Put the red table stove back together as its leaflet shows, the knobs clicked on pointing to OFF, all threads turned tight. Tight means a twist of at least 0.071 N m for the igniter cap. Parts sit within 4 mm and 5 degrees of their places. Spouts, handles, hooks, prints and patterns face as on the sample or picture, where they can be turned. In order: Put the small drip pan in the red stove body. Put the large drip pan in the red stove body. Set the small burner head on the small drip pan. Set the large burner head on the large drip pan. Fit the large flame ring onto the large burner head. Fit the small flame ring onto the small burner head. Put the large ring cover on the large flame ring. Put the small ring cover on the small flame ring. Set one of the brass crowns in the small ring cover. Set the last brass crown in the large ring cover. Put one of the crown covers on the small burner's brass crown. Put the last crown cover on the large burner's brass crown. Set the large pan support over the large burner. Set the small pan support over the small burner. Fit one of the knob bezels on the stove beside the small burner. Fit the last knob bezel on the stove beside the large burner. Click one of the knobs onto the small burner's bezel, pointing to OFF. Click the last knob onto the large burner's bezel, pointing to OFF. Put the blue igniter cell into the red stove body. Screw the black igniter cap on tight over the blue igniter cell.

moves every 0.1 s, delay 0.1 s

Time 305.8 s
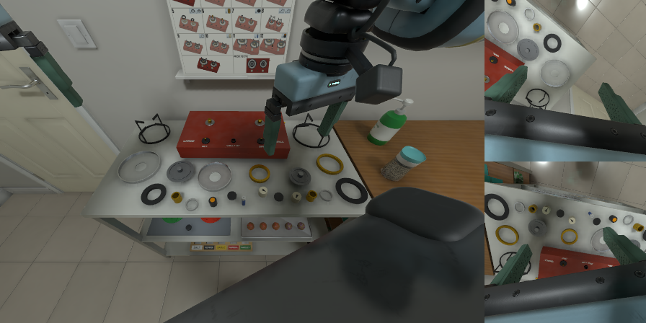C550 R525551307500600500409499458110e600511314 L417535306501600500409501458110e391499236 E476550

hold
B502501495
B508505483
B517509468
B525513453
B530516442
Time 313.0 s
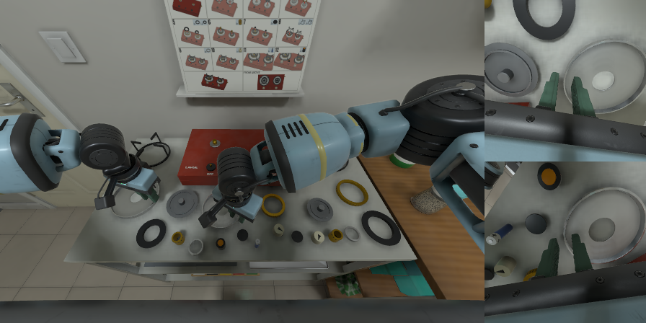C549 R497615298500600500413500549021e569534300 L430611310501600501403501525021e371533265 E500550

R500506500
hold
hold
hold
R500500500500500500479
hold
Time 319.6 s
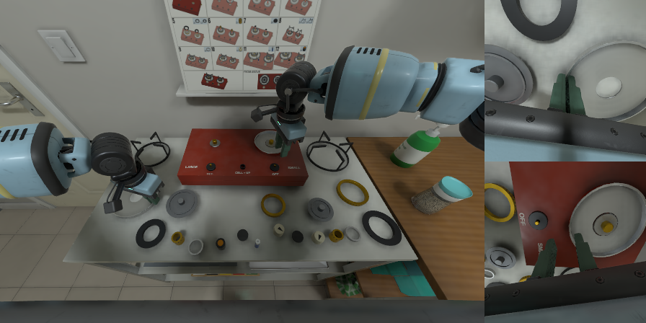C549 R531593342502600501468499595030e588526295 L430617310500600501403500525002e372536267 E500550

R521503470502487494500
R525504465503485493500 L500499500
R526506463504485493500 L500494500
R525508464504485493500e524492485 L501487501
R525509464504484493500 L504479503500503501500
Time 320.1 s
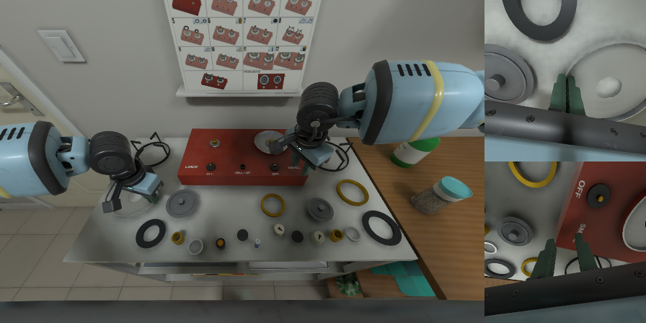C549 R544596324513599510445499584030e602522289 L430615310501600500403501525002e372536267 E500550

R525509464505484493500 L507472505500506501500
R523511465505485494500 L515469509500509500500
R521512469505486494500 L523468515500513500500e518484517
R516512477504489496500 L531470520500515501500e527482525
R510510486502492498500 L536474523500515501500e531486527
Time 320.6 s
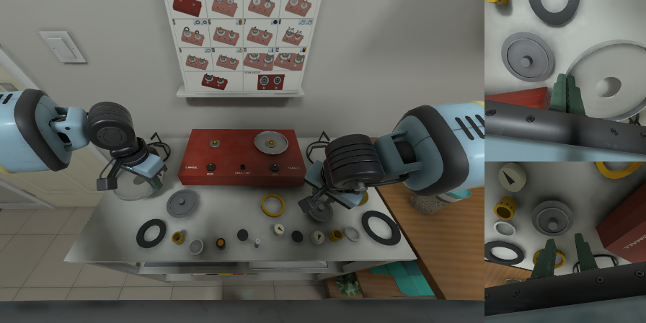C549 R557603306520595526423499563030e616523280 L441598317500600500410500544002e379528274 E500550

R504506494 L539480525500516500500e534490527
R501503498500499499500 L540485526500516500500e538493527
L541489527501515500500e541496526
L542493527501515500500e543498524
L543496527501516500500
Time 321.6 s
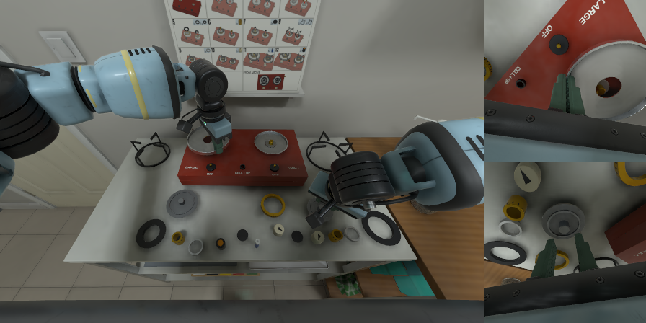C549 R558604304520594527420500560030e617524279 L481594343501600500447501585002e421530297 E500550

L503509504501503500500
hold
L500500500
hold
hold
L500501500500500501500
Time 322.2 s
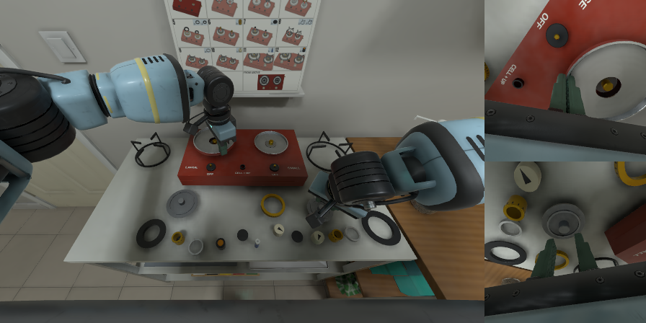C549 R558604304520594527420500560030e617524279 L483596344501600500449500586002e422531297 E500550

L500503500500499502500
L500504500
L500504501501500500500
L500504501e500499500
L499504500e500498500
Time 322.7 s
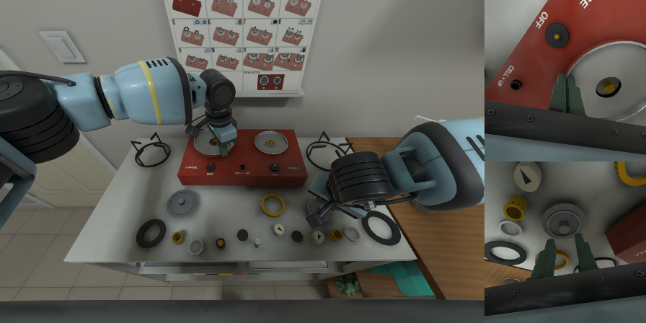C549 R558604304520594527420500560030e617524279 L483598345499600501449499586002e423532297 E500550

L500504500
L500505500
hold
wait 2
L500500500500500500500
hold
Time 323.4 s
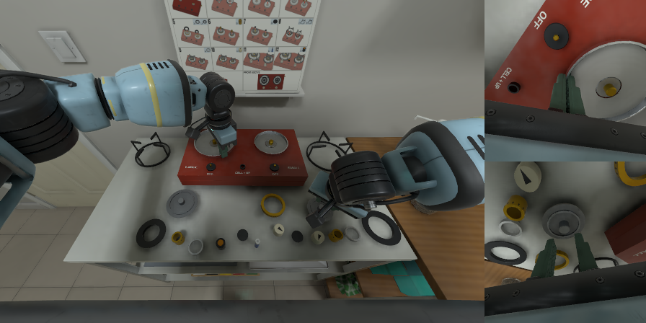C549 R558604304520594527420500560030e617523279 L483600345500600501449499586002e423532297 E500550

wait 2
R499504500 L500500500500500500512
R499509500
R500512500
R500512500
R500511500 L500496500
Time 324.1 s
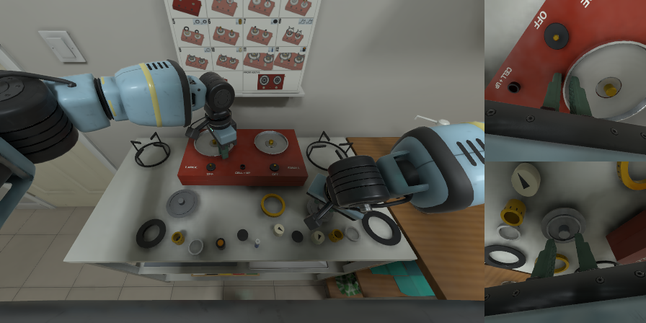C549 R558608304520594527420500560030e616526280 L483600345500600501449499586014e423532297 E500550

R500509500 L500492500500500501500
R500506500 L500489500
R500505500500500499500 L500489500
L499493500
hold
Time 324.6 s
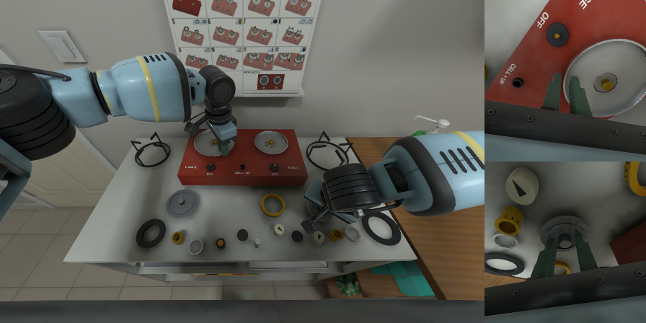C549 R558612304521594527420500561030e615528282 L483595345499600501449499586014e423530297 E500550

hold
hold
R500501500500500500471 L497497496500498499516
L493495491501495498500
L488497485502492496500
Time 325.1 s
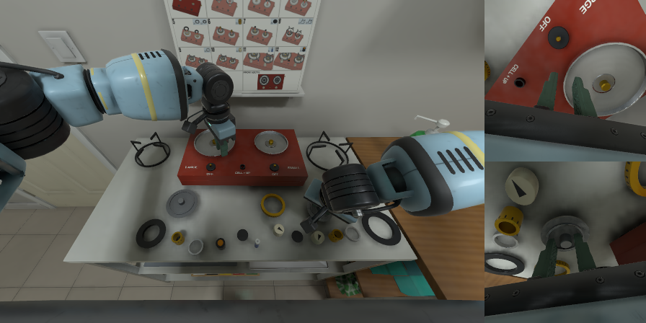C549 R558612304521594527420501561017e615528282 L481594343501600502446499584030e420529296 E500550

L483500478503489495500
L479503473504487494500e457494486
R500500500 L476505470505485493500e455493481
R500494500 L475506469505485493500e456499479
R500486501 L475507470505485494500e458503477
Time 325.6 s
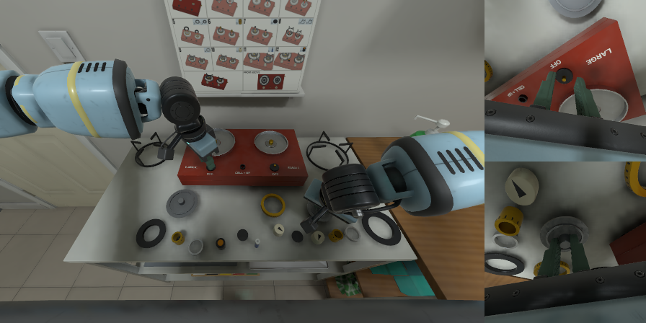C549 R558612304521594527420501561016e615528282 L471595330509599511428499570030e402526290 E500550

R498477504500498500500 L475508469506485494500e461504475
R495471509500495500500 L475509470506485495500e466505475
R490465518500492500500 L475511470506485496500e467508475
R485464526500489500500 L478512473506486496500e473510477
R480466534500487500500 L483512480505488496500e479509481
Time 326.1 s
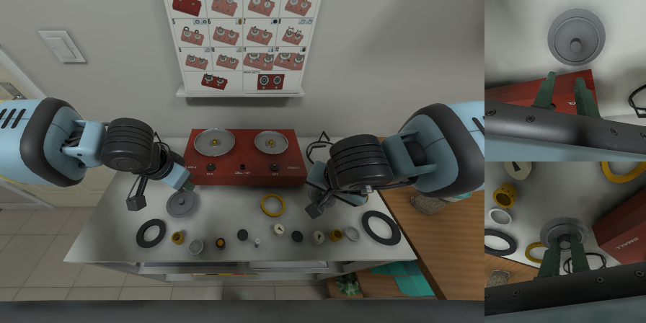C549 R555597310518594529415500553016e615521280 L457600313513596526411500546030e381529276 E500550

R478471538500487500500 L490510488503492498500
R476476542500488500500 L495507494502496499500
R475481544500488500500e476493514
R474485545501487500500e475495514
R473488546501486500500e471499516
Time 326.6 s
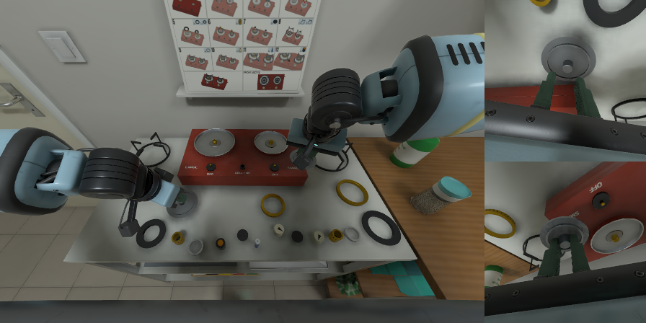C549 R540582334510594532404500528016e602513286 L453604308513594532407500537030e375533270 E500550

R473495546501487500500
R474501546501487500500
R476510541500488500500
R480516534500489500500
R488519522501491500500
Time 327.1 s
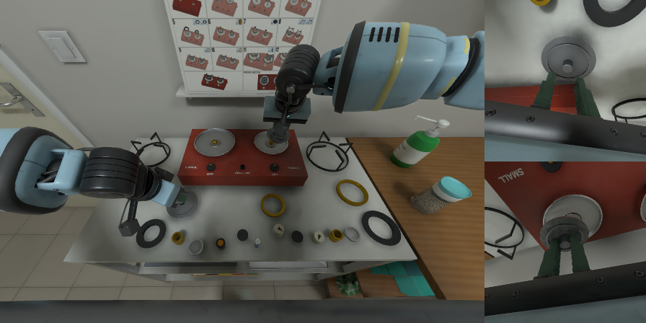C549 R527583355503594533400500507016e589518293 L453604308513594532407500537030e375533270 E500550

R495518510501494500500
R499511503
hold
hold
R500500499
hold
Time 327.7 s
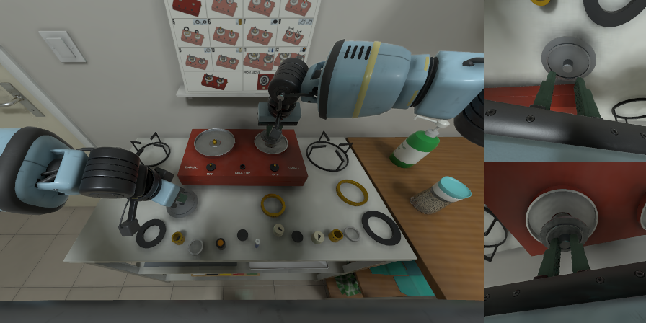C549 R525589360500594534400500500016e584523296 L453604308513594532407500537030e375533270 E500550

R501501500
R502503500
R501504500
R500504500501500501500
R500504500
R501504500500500500500
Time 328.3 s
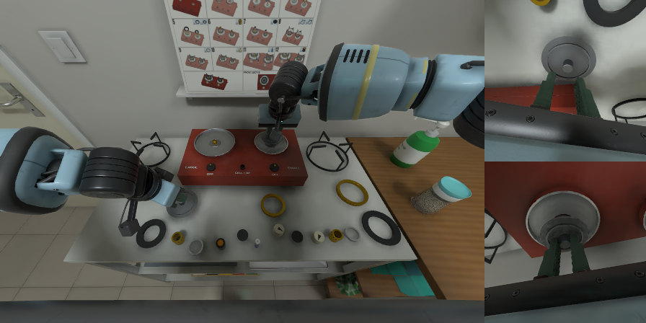C549 R525591360500594534400500500016e585524296 L453604308513594532407500537030e375533270 E500550

R500504500
R500505500
R500505499
R500503499
R500502500
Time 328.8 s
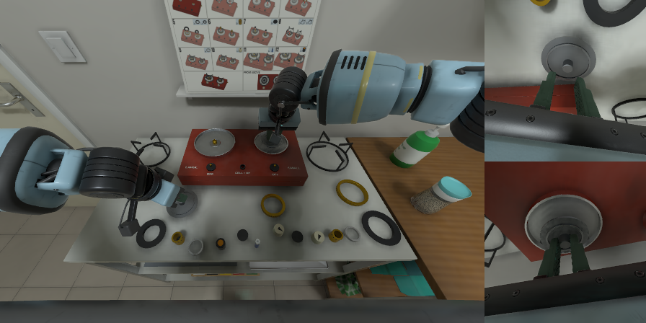C549 R525594360500594534400500500016e585525296 L453604308513594532407500537030e375533270 E500550

hold
hold
R500500500
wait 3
R500500500500500500510 L500504501
R500500500500500500508 L499509501499500501500
L499512500
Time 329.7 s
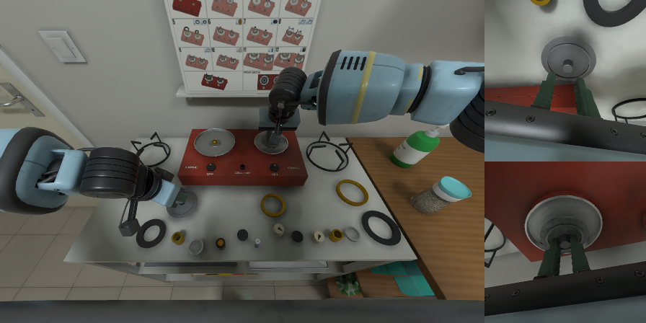C549 R525594360500594534400500500016e585525296 L453605309513594532407500537030e375533270 E500550

L499513500
R500495500 L499511500
R500490500 L500509500
R500487500 L500507500
R500488500 L500504500
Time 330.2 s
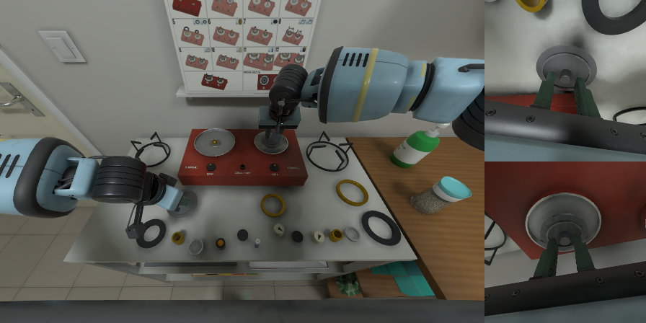C549 R525591360500594534400500500024e585524296 L453611309512594531407500537030e376536271 E500550

R500492500 L500502500
R500497500
hold
hold
R505501497500499500540 L500500500500500500470
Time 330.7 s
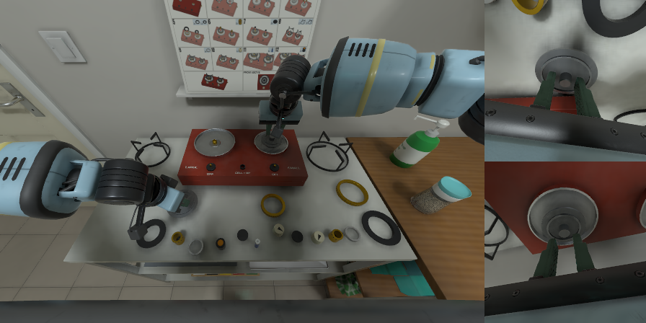C549 R525588360500594534400500500024e585523296 L453612309512594531407500537030e376537272 E500550

R511502493500499500540
R519503489501498500540
R525504485501497500540
R533506480501496500540
R538508477501496500532 L500499500
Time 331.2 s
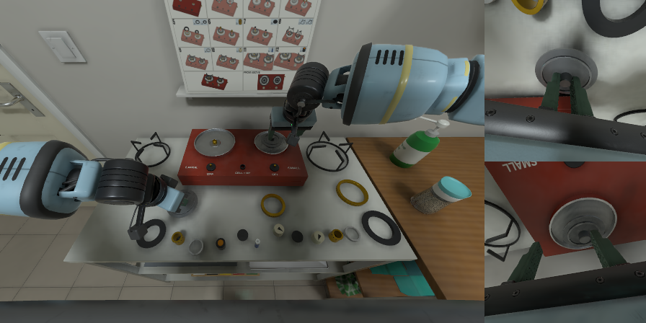C549 R537590353498593536400500495089e599523291 L453612309512594531407500537016e376537272 E500550

R541509475502496500500e543500474 L500493500
R542509473502495500500 L500486500
R543509473501495500500 L500477500
R543510473501495501500 L500468501e498481496
R543512473502495501500 L503459503500498500500
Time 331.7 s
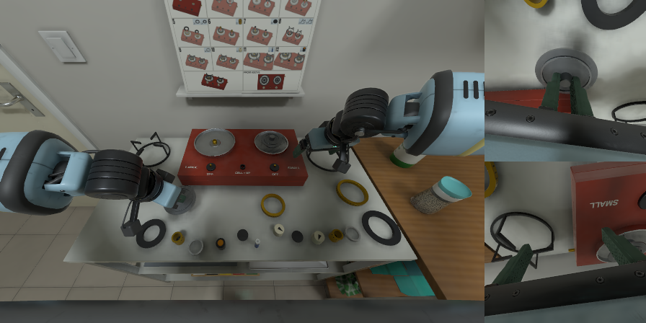C549 R558595340495592539401500487107e619524278 L453605308513594531407500537016e375534271 E500550

R543513474502495500500 L506455506500495500500
R542514474501496500500 L513459516500493500500
R541515475501496500500 L519465528501492501500e524478519
R537518477501496500500 L522476538501491501500e532482524
R532518480501496500500 L522486545500491500500e533489524
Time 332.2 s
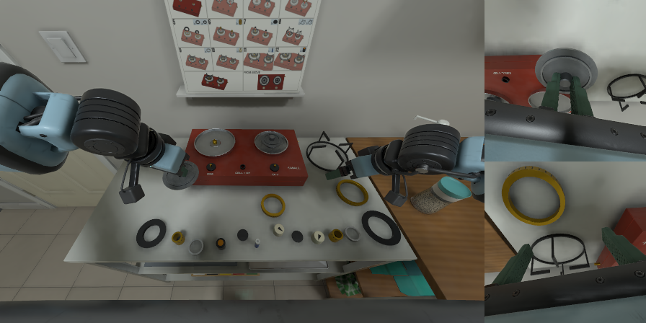C549 R581602326491591541402500478107e638533254 L459583318508594533404499526016e381523274 E500550

R521517486501497500500 L520495548500491499500e533496523
R512515493501498500500 L518500550501491500500
R505509497 L516505550501491500500
L515508550501492500500
R500500500 L513511546501492500500
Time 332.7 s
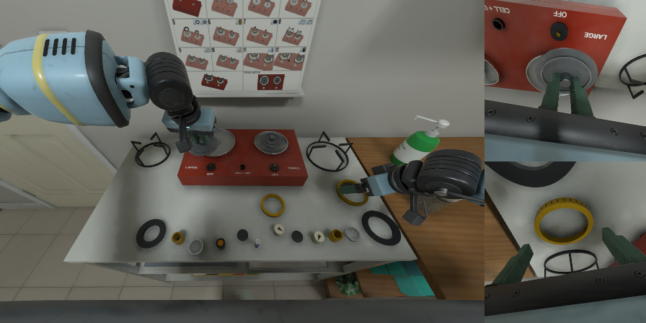C549 R589610320489590542403500474107e643537242 L469583344503594533400500509016e399521287 E500550

L510514540501493500500e533510515
L506514527501495500500
L503513516501496500500
L500508507
L499503502
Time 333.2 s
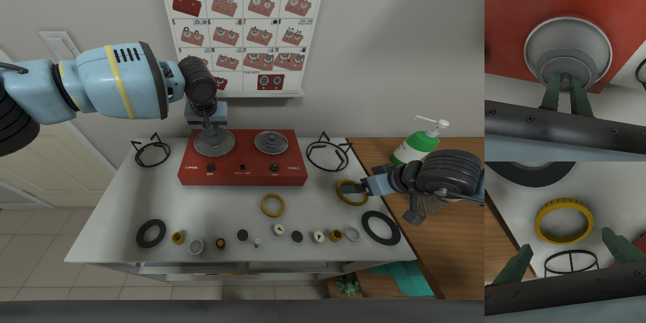C549 R589610320489590542403500474107e643537242 L473590360499594534400500498016e414527294 E500550

hold
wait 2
L500501499
L500503498
L500504498
L500504499
